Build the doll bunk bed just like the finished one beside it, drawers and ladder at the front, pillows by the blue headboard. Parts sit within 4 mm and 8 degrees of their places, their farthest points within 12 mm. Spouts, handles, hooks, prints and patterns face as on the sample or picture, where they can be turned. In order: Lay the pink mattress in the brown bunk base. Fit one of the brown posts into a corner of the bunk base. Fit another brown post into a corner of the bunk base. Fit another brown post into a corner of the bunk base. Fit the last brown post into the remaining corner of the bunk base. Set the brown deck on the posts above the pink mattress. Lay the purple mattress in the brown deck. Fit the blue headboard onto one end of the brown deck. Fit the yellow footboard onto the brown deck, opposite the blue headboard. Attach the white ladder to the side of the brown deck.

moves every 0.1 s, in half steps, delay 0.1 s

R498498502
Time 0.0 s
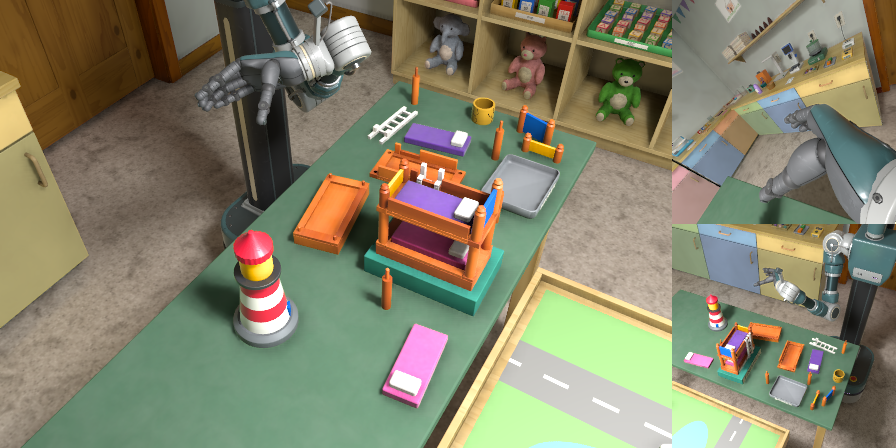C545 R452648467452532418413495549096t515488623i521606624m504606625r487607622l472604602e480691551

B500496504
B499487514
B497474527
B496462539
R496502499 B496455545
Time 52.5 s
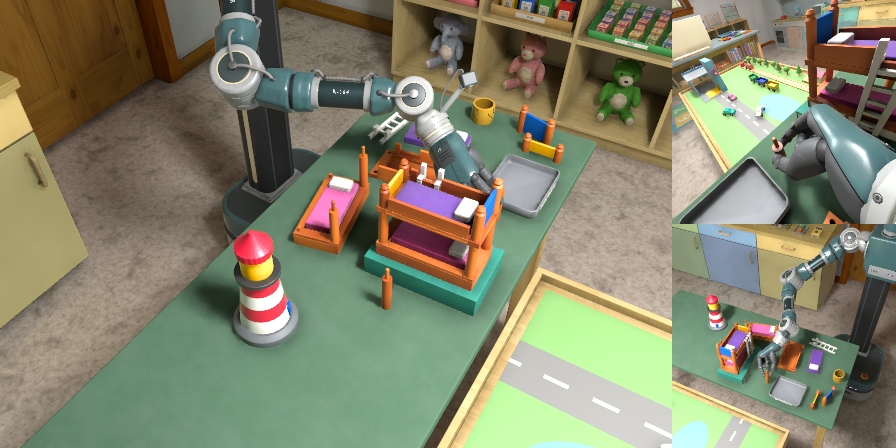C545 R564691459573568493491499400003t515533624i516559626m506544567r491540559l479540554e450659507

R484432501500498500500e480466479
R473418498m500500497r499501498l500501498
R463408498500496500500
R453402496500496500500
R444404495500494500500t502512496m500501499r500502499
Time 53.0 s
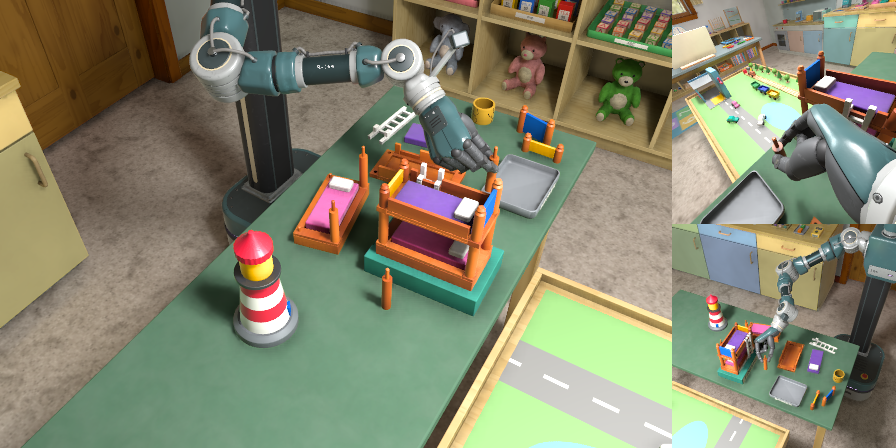C545 R557671458573568494493499400003t515533624i516559626m506544563r490541556l478542551e444651502

R434412493500494500500e432440483
R422422493500494500500
R414432492500492500500
R411436491500492500500
R407442489500492500500
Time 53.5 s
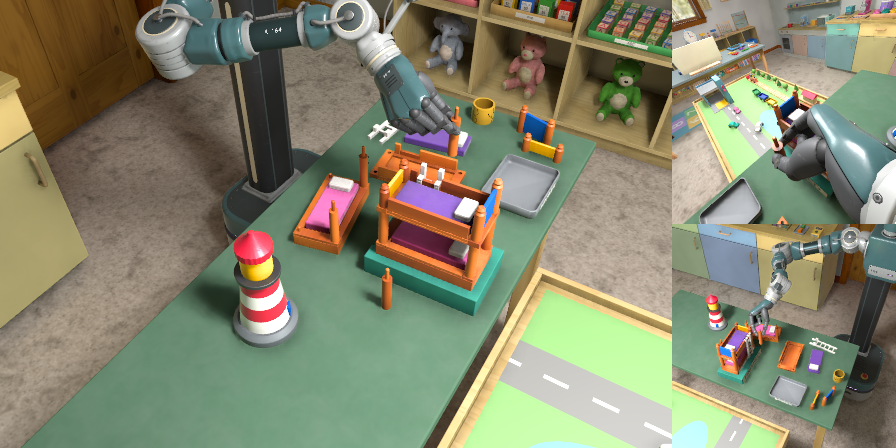C545 R538651456573568498498499400004t516533624i516559626m506545563r490543556l478542551e425635499

R403450490500490500500
R399478491500490500500
R399508489500492500500
R403538488500492502500
R407554489500492502500
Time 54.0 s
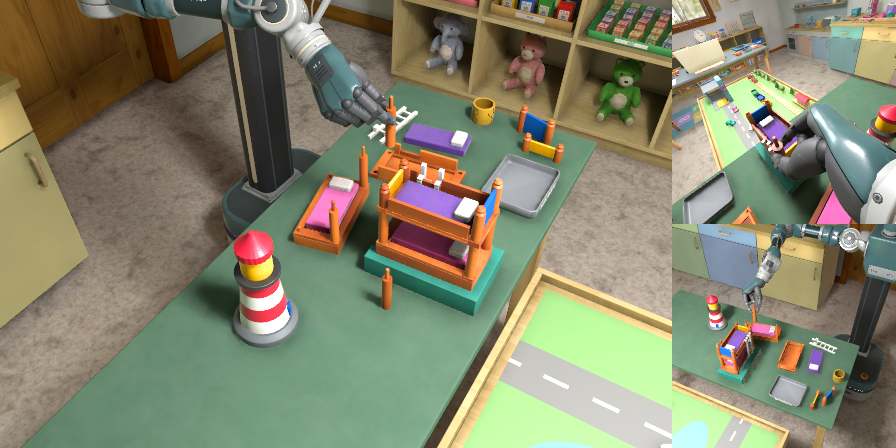C545 R512645453573568503505499400004t516533624i516559626m506545563r490543556l478542551e400611507

R411564491500492500500
R415568490500492500500
R419570491500492500500
R424572492500494500500
R433570497500494500500
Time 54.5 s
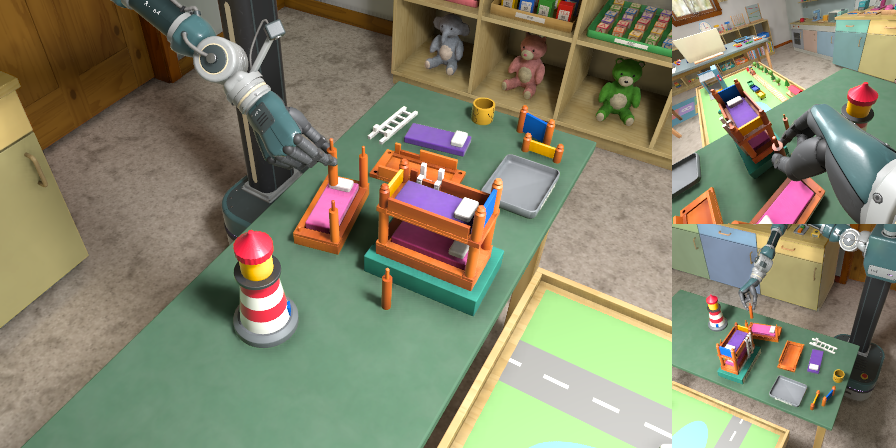C545 R489663450572569509513500401004t516533624i516559626m506545563r490543556l478542551e393595515

R443566497
R455560499500496502500
R465550500
R478542502
R490532502
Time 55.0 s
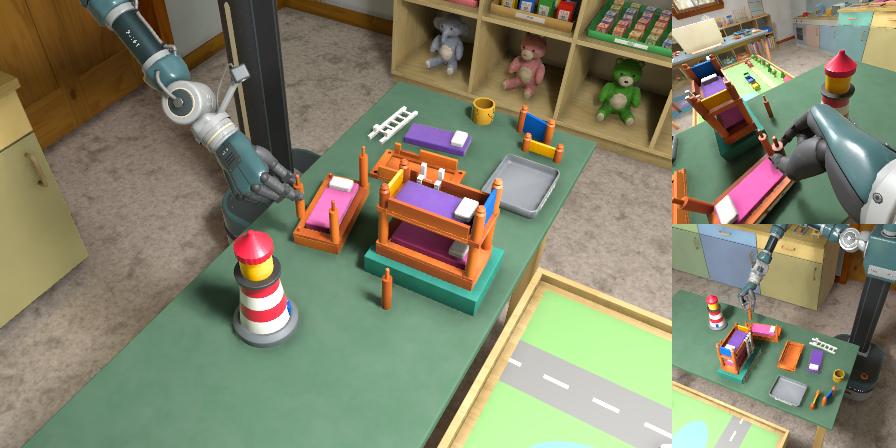C545 R476679449571569512516500401004t516533624i516559626m506545563r490543556l478542551e391598515

R496520503
hold
Rt502511497i501489496
hold
hold
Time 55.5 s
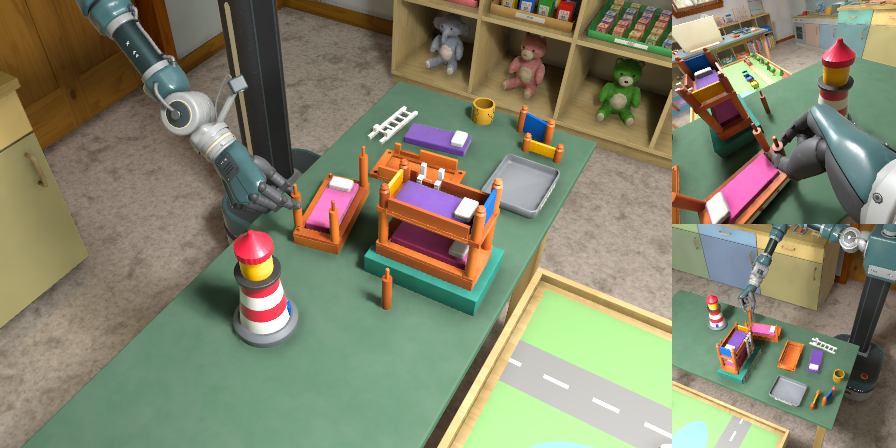C545 R475682448571569512516500401004t516533624i516559625m506545563r490543556l478542551e391602515

hold
R499502506498498500500
R499506506496498499500
R501508506494500499500
R503510506496500499500
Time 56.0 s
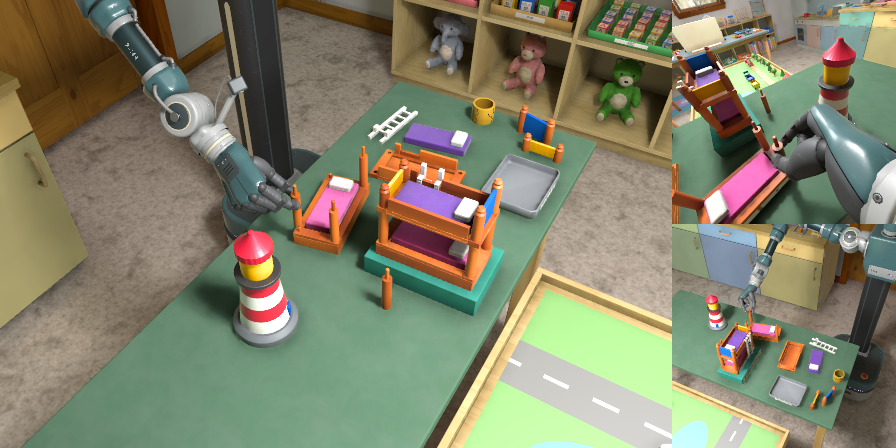C545 R475683449572569511517498401004t516533624i516559625m506545563r490543556l478542551e391602515

R501512506
R501514506
R501510506
hold
hold
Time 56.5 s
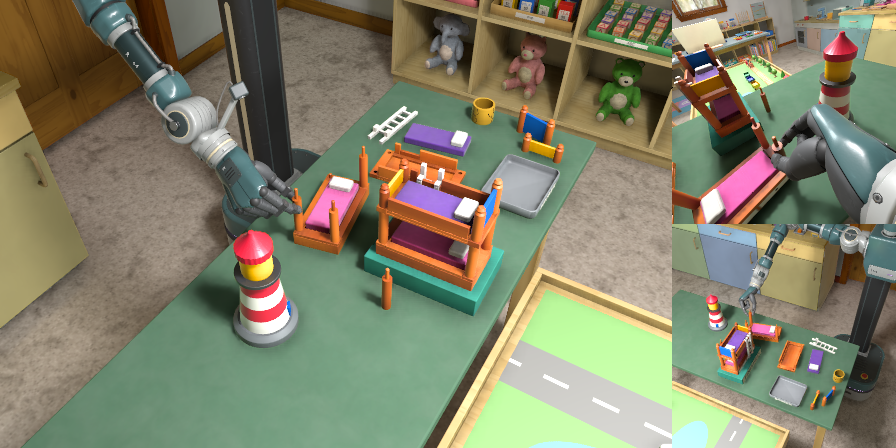C545 R475686449572569510517497401004t517533624i516559625m506545563r490543556l478542551e390606515

hold
R500498502t500506498i501495498
R500496502t499500500i500500501
Rt500499500i500501500
R503496504498500502500t500498500i500501500
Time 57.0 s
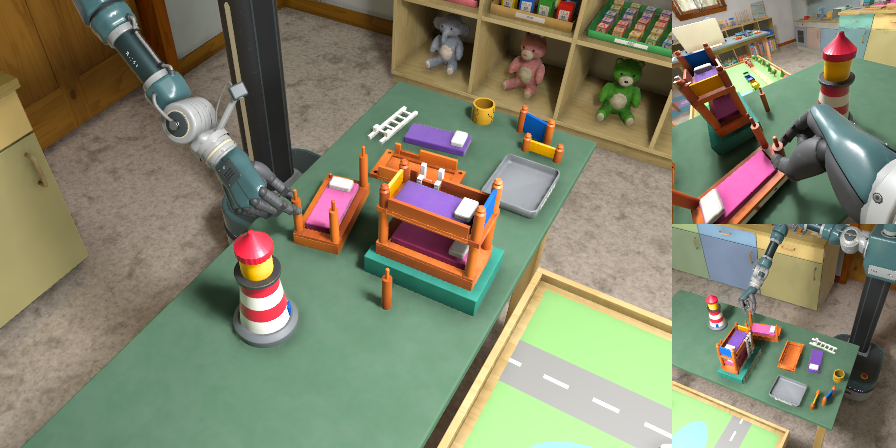C545 R475686449572569510517497401006t516532624i516560626m506545563r490543556l478542551e390605515

R503490504498500511500t501498500i500501499
R505480505497500521500t501497500i500503500
R505472507495502529500t500492500i499509500m500499504r500498504l500499501
R507470507496502535500t499487500i499514500r500499504l501498505
R507468507496500537500t499484500i500517500m500499508r500498507l500499504
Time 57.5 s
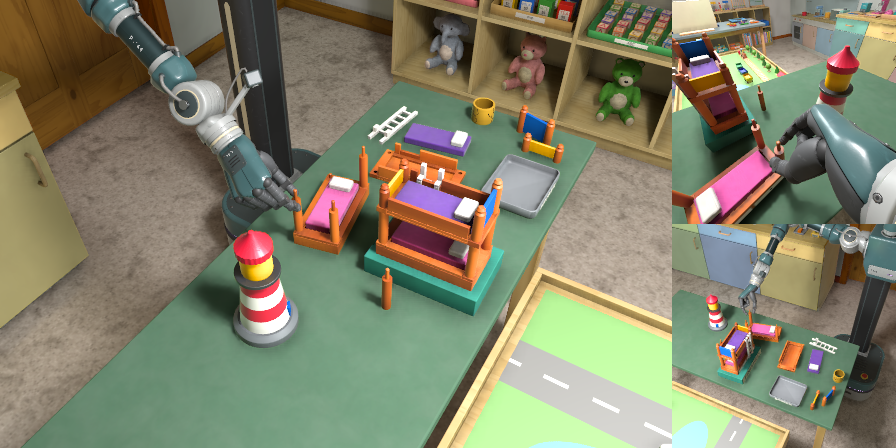C545 R475682449559580508516497401015t516526624i515566626m506544565r490542558l478541552e390603516

R506472509496500537500t499487500i500514500l500499503
R507470507494500537500m500500506r500500503l500500502
R507470505494500537500r500500502
R508474499496500537500m500500502r500500502l500500502
R510478488496500535500m500500501
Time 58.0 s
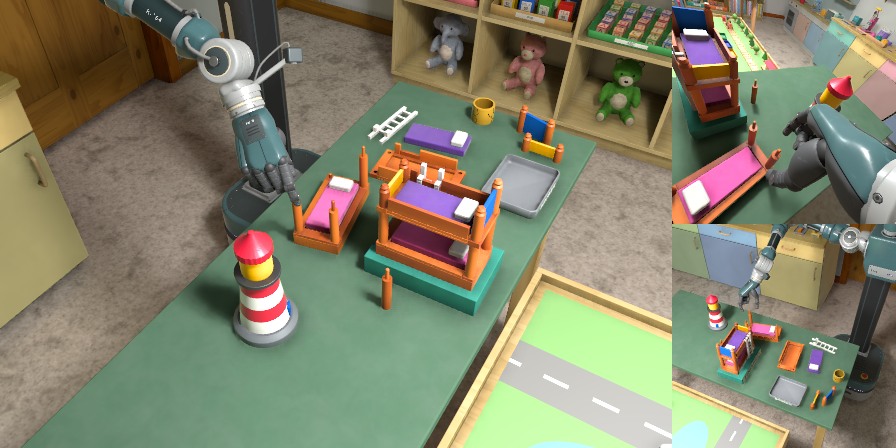C545 R476675449529596504517499401038t515510624i515583625m506544573r490541564l478540557e391601515

R510488476495500533500r500500502l500500502
R511494468495502531500
R509498468496502525500l501500501
R508498476497500517500
R504500489500500510500
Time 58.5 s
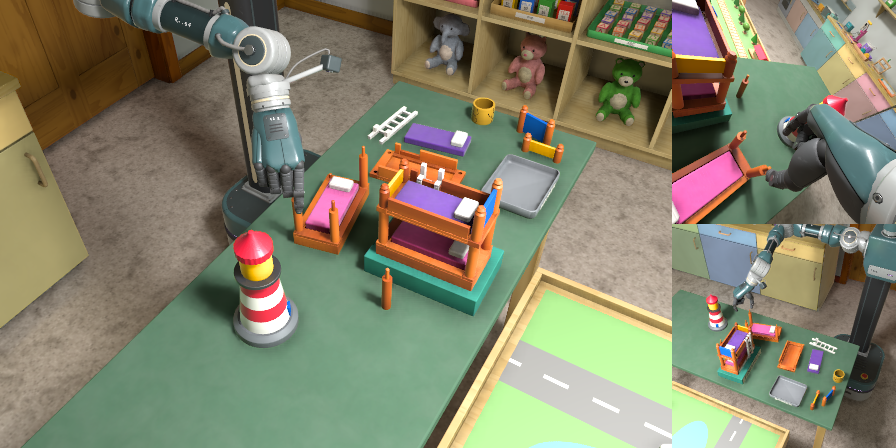C545 R477673441503600501517500401038t515510624i515583625m506544574r490541566l478540559e399611508

hold
hold
R498498502
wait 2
R500500500498500500500
R501504496
